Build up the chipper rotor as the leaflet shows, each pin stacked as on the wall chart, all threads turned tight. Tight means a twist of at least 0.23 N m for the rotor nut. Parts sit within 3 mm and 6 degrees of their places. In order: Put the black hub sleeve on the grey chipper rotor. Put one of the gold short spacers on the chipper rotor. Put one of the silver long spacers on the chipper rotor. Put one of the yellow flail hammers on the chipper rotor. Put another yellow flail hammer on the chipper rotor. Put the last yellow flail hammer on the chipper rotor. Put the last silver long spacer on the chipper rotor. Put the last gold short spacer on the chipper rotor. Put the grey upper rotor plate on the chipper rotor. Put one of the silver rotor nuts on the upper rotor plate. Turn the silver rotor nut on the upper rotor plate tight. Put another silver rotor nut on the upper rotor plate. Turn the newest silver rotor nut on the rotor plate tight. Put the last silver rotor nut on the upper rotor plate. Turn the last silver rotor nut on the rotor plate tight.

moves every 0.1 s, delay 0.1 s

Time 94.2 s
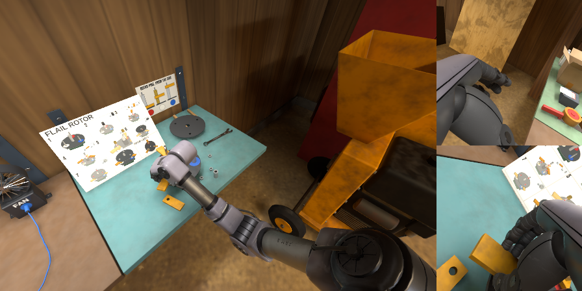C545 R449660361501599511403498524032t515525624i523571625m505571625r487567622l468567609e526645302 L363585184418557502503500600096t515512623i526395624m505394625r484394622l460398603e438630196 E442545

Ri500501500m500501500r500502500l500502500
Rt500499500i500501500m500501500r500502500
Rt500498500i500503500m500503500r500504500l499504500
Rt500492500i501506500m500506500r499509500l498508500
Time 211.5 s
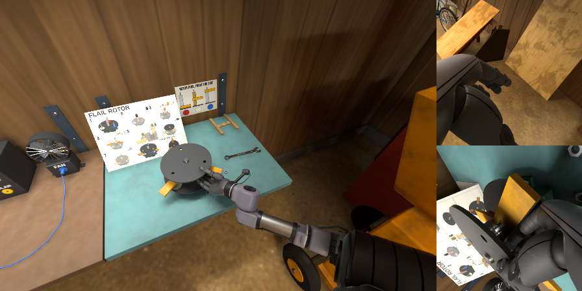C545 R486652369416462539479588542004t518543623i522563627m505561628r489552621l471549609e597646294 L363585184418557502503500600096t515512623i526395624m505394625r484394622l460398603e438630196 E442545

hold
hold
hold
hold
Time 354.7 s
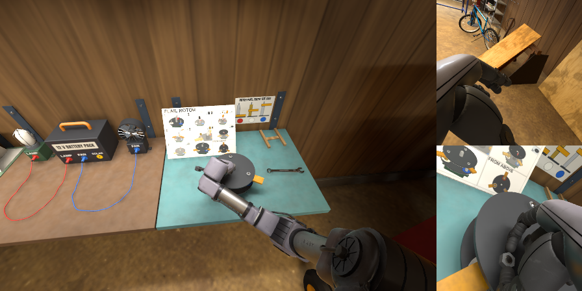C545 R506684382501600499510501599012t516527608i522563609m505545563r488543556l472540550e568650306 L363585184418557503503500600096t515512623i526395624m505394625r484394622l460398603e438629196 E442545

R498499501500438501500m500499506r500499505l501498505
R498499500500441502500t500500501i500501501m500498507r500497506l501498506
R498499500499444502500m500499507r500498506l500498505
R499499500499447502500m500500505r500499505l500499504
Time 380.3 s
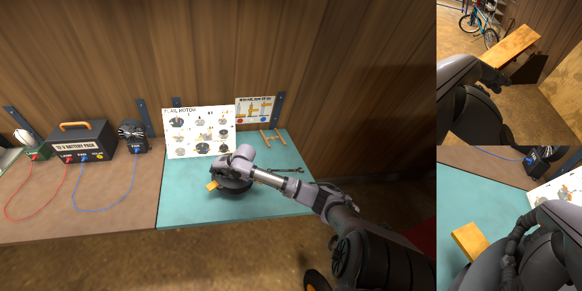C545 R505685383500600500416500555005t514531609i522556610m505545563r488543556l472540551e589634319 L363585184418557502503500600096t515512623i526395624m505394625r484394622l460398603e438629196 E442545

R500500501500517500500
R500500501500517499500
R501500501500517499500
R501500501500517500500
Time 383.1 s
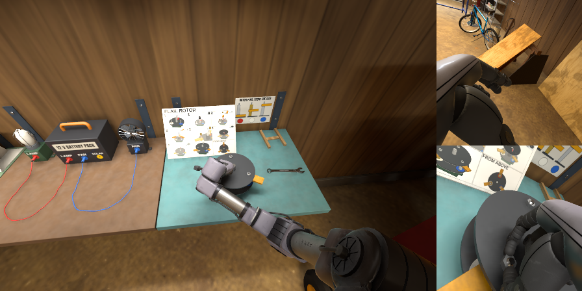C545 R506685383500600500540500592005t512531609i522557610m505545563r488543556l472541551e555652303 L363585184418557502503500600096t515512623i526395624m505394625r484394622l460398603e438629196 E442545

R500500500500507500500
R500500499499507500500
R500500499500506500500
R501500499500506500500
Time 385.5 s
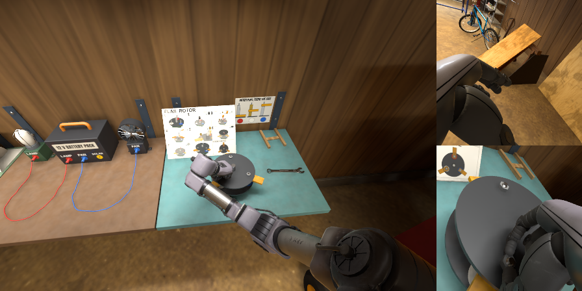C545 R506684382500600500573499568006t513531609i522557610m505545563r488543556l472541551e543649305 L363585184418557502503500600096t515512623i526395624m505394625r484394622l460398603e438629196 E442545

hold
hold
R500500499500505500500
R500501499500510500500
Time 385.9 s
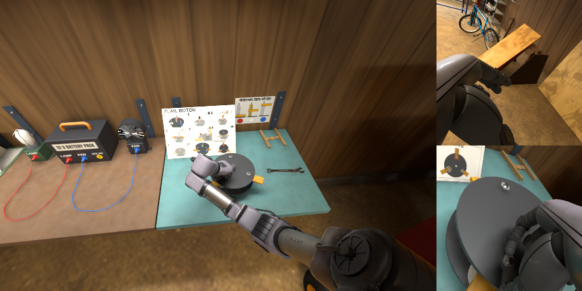C545 R506684382500600501575499566006t513531609i522557610m505545563r488543556l472541551e542649305 L363585184418557502503500600096t515512623i526395624m505394625r484394622l460398603e438629196 E442545

R500501499499512500500
R500501499499511500500
R500501499500511500500
R500501499500512500500
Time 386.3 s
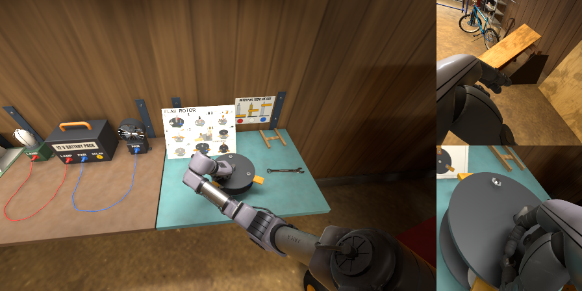C545 R507685382500600500584500554006t513530609i522557610m505545563r488543556l472541551e539647307 L363585184418557502503500600096t515512623i526395624m505394625r484394622l460398603e438629196 E442545

R499501499500512500500
R499501499500511500500
R500501498500511500500
R500501498500511500500
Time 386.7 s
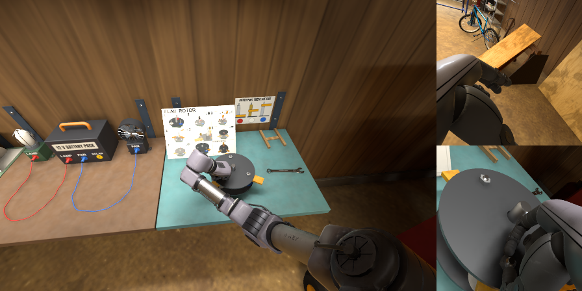C545 R506685382500600500591500540006t512531609i522557610m505545563r488543556l472541551e535645308 L363585184418557502503500600096t515512623i526395624m505394625r484394622l460398603e438629196 E442545

hold
R500501499499503500500
R500500499500500500500
hold
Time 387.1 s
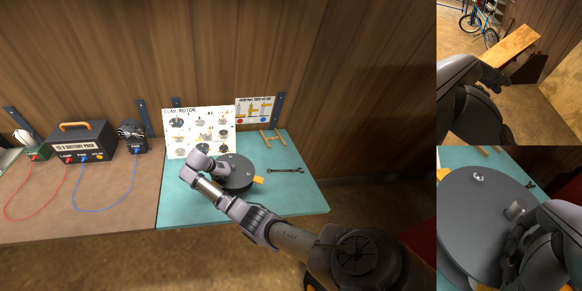C545 R506685382500600500593500536006t512531609i522557610m505545563r488543556l472541551e534645309 L363585184418557503503500600096t515512623i526395624m505394625r484394622l460398603e438629196 E442545

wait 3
Rt509520490i499481486
Rt506509496i499491494
Rt500499500i500499500
Ri500501500
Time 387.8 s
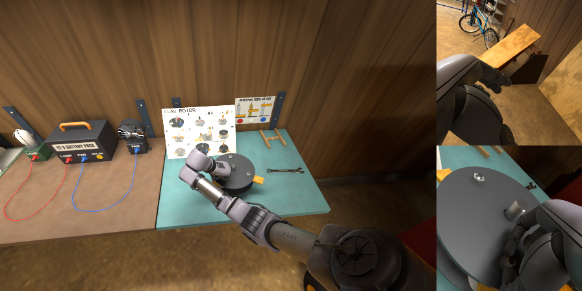C545 R506685382500600501593500536006t512530609i522557610m505545563r488543556l472541551e534645309 L363585184418557503503500600096t515512623i526395624m505394625r484394622l460398603e438629196 E442545

Rt500499500i500501500
Rt500499500i500501500
Rt500498500i500502500
Rt501494499i501507499m500499502r500499501l500499501
Rt502493500i501511499m500499505r500499505l501498505
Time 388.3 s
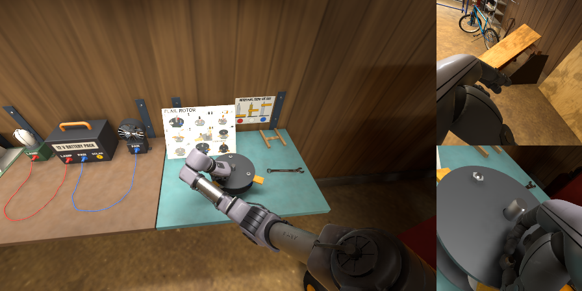C545 R506685382500600500593500536011t512527609i522561610m505545563r488543556l472540551e534645309 L363585184418557502503500600096t515512623i526395624m505394625r484394622l460398603e438629196 E442545

Rt503496499i501508499m500500506r500497506l501497505
Rt502500500i500503500m500500506r500498507l500498505
Rm500500505r500499505l500499504
Rm500499504l500500503
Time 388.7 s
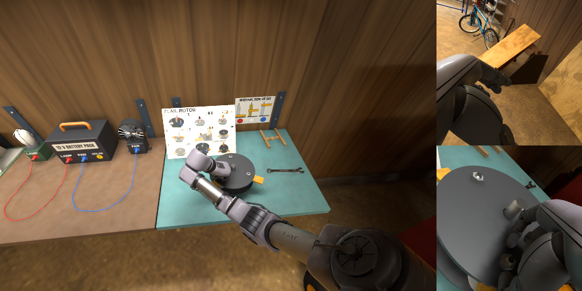C545 R506685382500600500593500536018t515524608i523569610m505544571r489540564l473537557e534645309 L363585184418557502503500600096t515512623i526395624m505394625r484394622l460398603e438629196 E442545

Rm500499503l500500502
Rt501501500r500500501
hold
R500492500500493500500
R500479500500483500500
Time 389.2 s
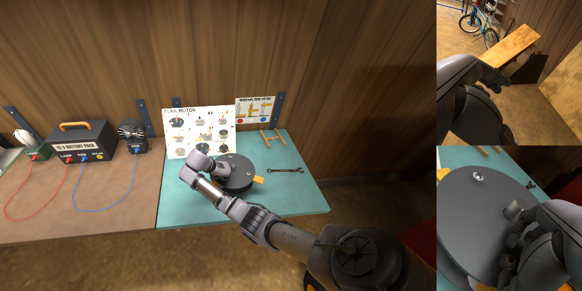C545 R506684382500600500593500537016t516525609i523568610m505543574r489540566l473537559e535645309 L363585184418557502503500600096t515512623i526395624m505394625r484394622l460398603e438629196 E442545

R501470500500473500500
R501466499500465500500
R508469489505470499500
R517472475512481499500
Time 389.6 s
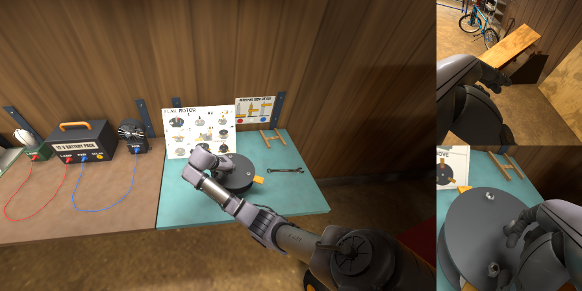C545 R507671381500600502570499571016t516525609i523568610m505543574r489540566l473537559e547649306 L363585184418557503503500600096t515512623i526395624m505394625r484394622l460398603e438629196 E442545

R525480463517494499500
R530487457520505500500
R531491455521510500500
R532491453522512500500
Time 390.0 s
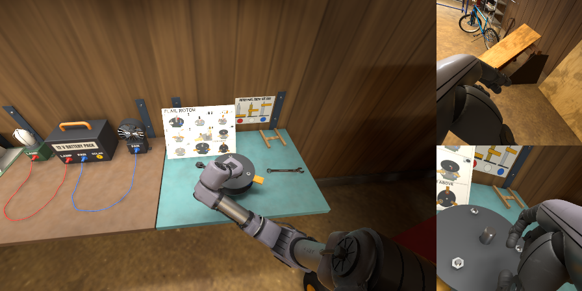C545 R518663366501596528566479572016t516525609i523568610m505543574r489540566l473537559e562658288 L363585184418557503503500600096t515512623i526395624m505394625r484394622l460398603e438629196 E442545

R531492455521512500500
R531492456521512500500
R527493461519510500500
R521495469515508500500
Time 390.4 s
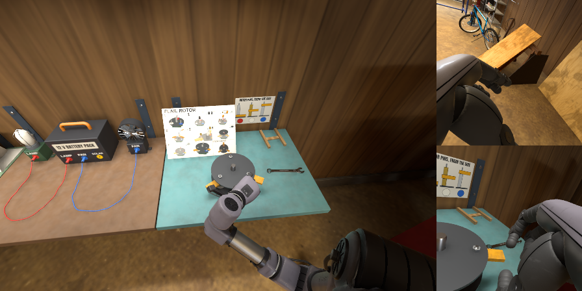C545 R531658349507583555576460551016t516525609i523568610m505543574r489540566l473537559e570661263 L363585184418557503503500600096t515512623i526395624m505394625r484394622l460398603e438629196 E442545

R513498482510505500500
R505500493
hold
hold
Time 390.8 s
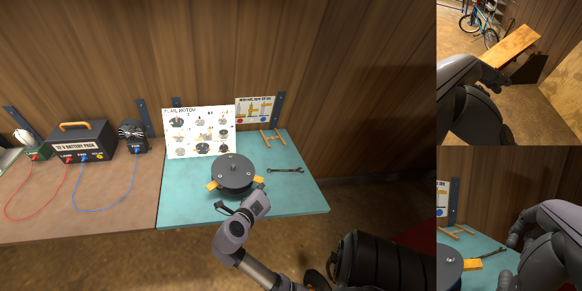C545 R536657342511576564578454542016t516525609i523568610m505543574r489540566l473537559e572660256 L363585184418557502503500600096t515512623i526395624m505394625r484394622l460398603e438629196 E442545

hold
hold
hold
hold
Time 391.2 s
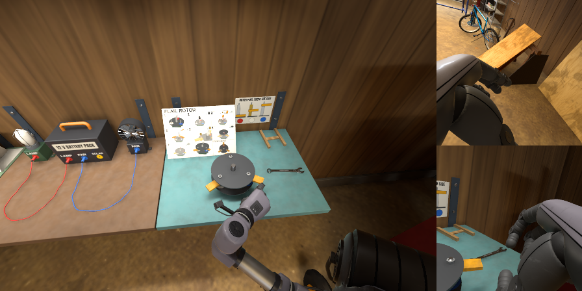C545 R536657342511577563578454542016t516525609i523568610m505543574r489540566l473537559e572660256 L363585184418557502503500600096t515512623i526395624m505394625r484394622l460398603e438629196 E442545

hold
hold
hold
hold
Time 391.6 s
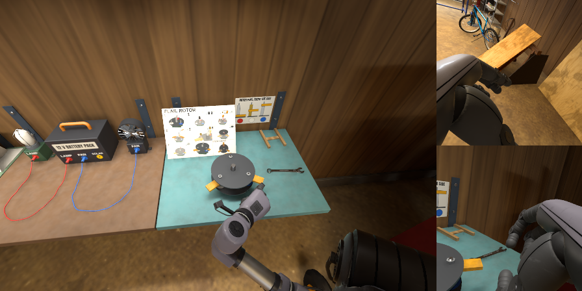C545 R536657342511577563578454542016t516525609i523568610m505543574r489540566l473537559e572660256 L363585184418557502503500600096t515512623i526395624m505394625r484394622l460398603e438629196 E442545

done
